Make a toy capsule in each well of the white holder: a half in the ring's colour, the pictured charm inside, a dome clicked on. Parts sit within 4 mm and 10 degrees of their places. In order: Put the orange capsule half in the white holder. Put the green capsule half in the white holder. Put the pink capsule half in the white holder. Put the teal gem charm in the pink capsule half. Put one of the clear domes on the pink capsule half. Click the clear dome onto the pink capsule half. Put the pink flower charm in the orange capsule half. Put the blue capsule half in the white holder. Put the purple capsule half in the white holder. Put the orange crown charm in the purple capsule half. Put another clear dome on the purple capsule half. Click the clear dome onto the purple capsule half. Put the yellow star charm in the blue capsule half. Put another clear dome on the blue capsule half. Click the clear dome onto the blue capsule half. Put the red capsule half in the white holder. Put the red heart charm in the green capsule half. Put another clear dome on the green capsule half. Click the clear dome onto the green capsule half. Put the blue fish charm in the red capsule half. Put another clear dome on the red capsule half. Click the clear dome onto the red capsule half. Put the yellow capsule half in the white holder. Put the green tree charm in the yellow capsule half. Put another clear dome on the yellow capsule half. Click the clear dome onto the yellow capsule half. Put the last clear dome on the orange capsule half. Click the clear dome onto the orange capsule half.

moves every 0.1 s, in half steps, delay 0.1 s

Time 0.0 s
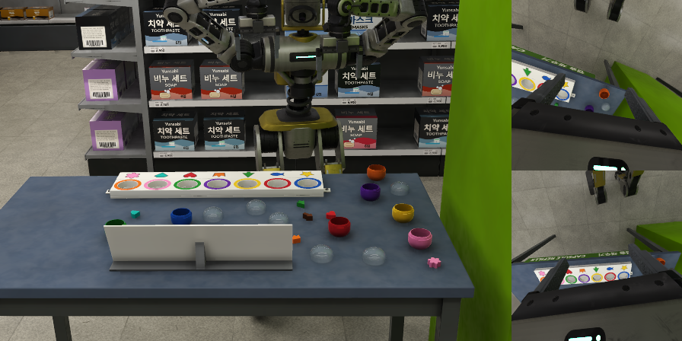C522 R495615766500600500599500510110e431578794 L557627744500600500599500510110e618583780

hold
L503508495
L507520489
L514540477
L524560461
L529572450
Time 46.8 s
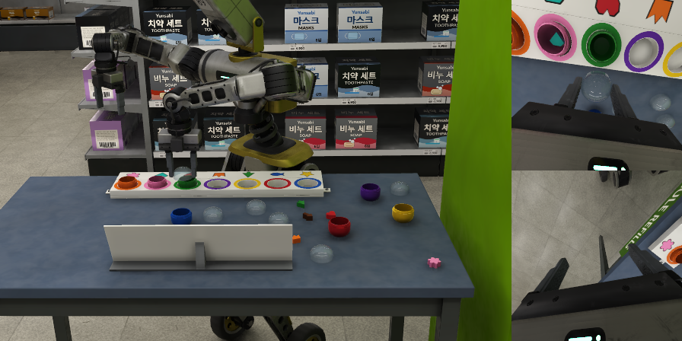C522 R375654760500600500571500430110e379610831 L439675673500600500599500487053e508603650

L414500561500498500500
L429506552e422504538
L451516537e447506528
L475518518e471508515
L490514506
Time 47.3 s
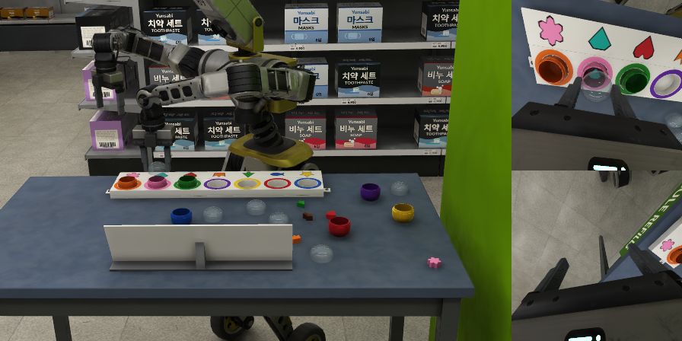C522 R375654760500600500571500430110e379610831 L421677687501600500599499488053e485605659

L498508500
hold
hold
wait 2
L500512500
L502522500
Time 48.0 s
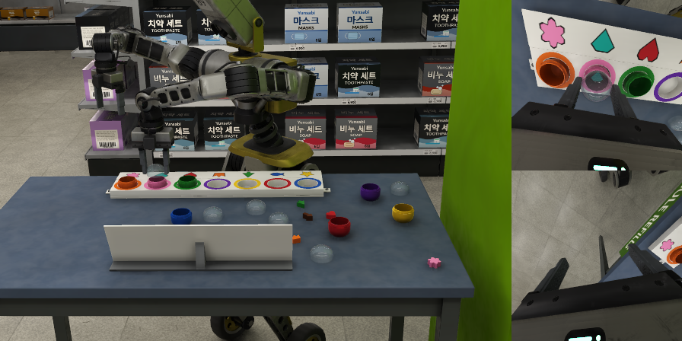C522 R375654760500600500571500430110e379610831 L420679687500600500599500488053e484606659

L502522500
L500516500
L500512500
L500508500500500500511
hold
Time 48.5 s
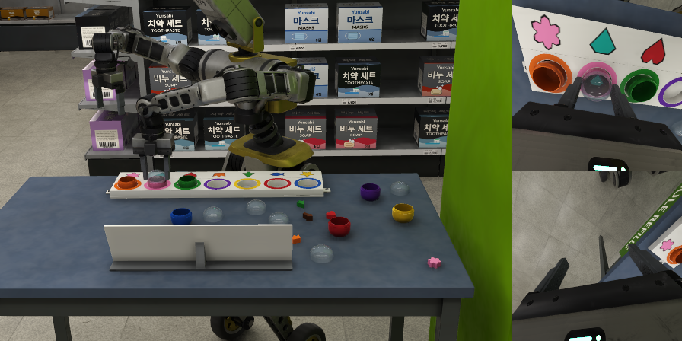C522 R375654760500600500571500430110e379610831 L420684687500600500599500488053e483608659

hold
hold
L500496500
L500478500
L500462500
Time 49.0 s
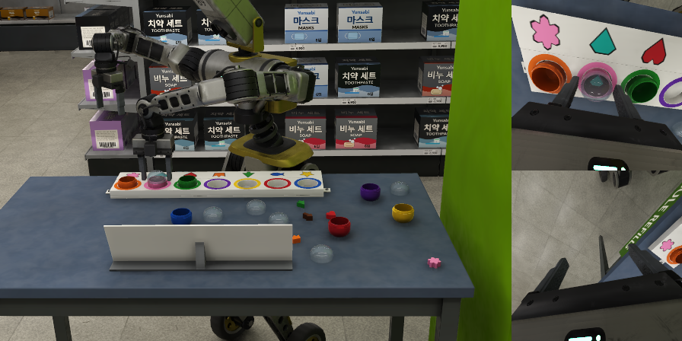C522 R375654760500600500571500430110e379610831 L420683687500600500599500488064e483609659

L500460500
L499468498500500500460
L499484498500500500460
L500500500500500500460
L500512500
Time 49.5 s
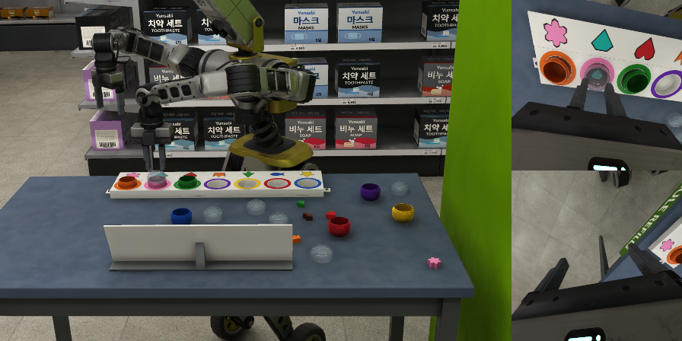C522 R375654760500600500571500430110e379610831 L420676687500600500599500488022e485605659

L500520500
L500522500
L502526500e496506501
L502532500
L502538500
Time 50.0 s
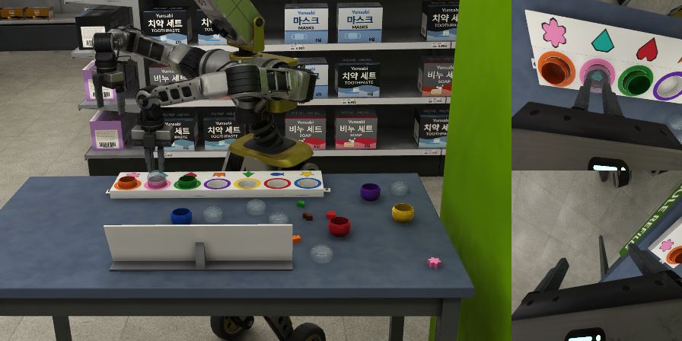C522 R376653760500600500571500430110e379610831 L420677687499600499599501488022e484605659

L502542500
L502542500
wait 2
L502520500502500499500
L502498499
L510486494
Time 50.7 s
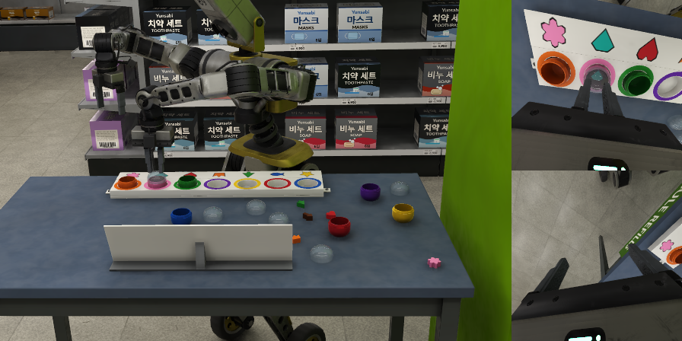C522 R376654760500600500571500430110e379611831 L420678687500600500599500489022e484606659

L522478487
L547482471498498501500
L572492454494498500500e571478471
L586498446494496500500e587480468
L589500444494496500518
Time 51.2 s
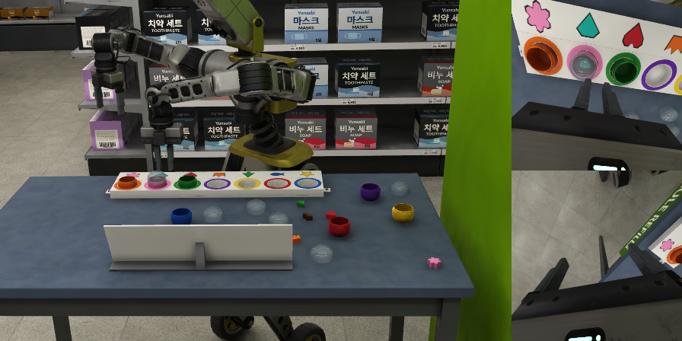C522 R375654760500600500571500430110e379610831 L430674680500600498599500489022e495602655

L591500443492496500500
L591500443492498500500
L589500442492498500500
L589502442492496498500e598504496
L591500443492496498500e598508504
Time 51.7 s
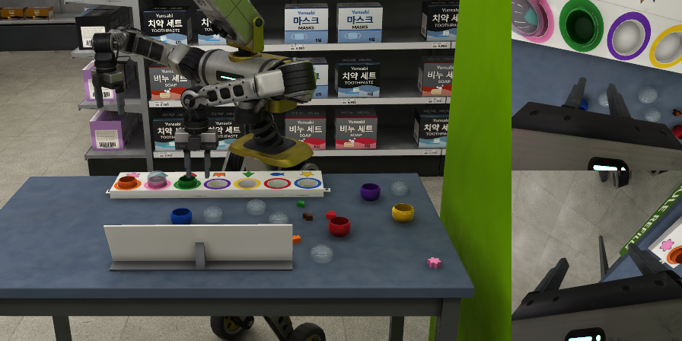C522 R375654760500600500571500430110e379610831 L455674665499600491600501492040e522602648

L591500443492496498500e601518509
L591500443492496500500e603526516
L589500442492496500500
L589500444492496500500
L591502445492496498500
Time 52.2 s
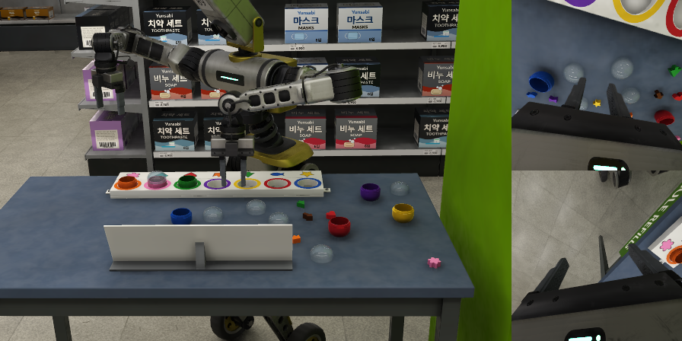C522 R375653760500600500571500430110e379610831 L479674649499599484600500496040e551608651

L591502443492498498500
L591500443492498498500
L589500442492496500500
L589500442492496500500
L591500443492496498500
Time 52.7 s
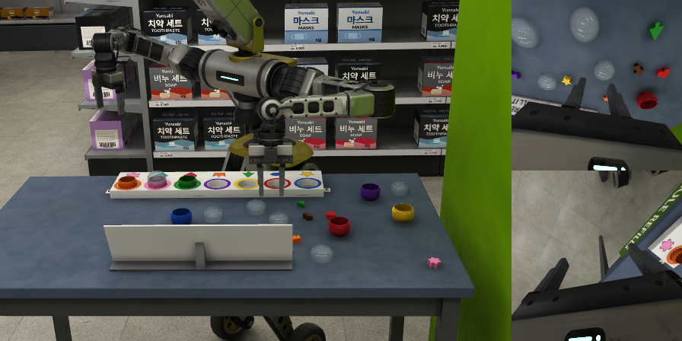C522 R375654760500600500571500430110e379610831 L504674633499597477600500499040e574623664

L591500443492496498500
L589500442492496498500
L589500442492496498500
L589500442492496500500e518532534
L591500445492496500500
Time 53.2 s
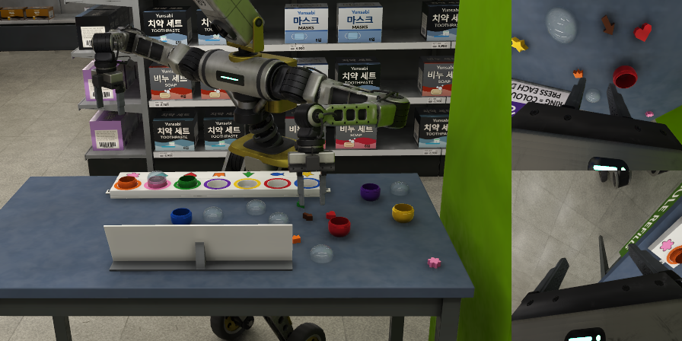C522 R375654760500600500571500430110e379610831 L529674617501595470600500502040e585633676

L589500444494496499500
L589500442496496499500
L589500442e501502502
L591500445498498500500e497502495
L589500442498496500500e493492486
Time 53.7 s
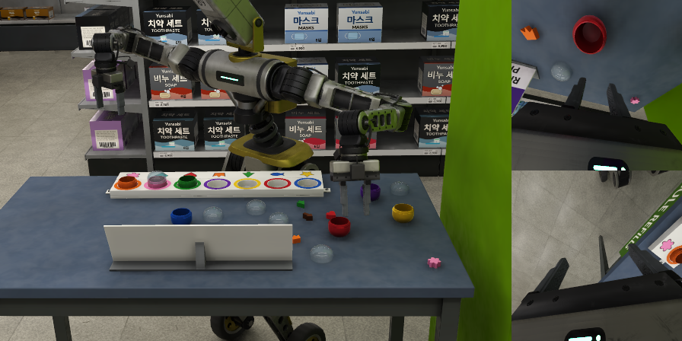C522 R375654760500600500571500430110e379610831 L554674601502594466600500506040e588637681

L587500442e489486479
L587498442500496498500e483482471
L589500444
L589508451498496500500
L585516458498496500500
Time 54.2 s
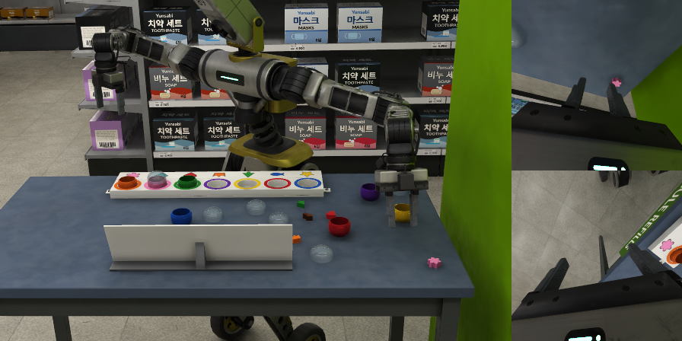C522 R375654760500600500571500430110e379610831 L579675585503594467600500509040e584633675

L558524465
L528526470
L510518478
L503508488
L501502496498498500500
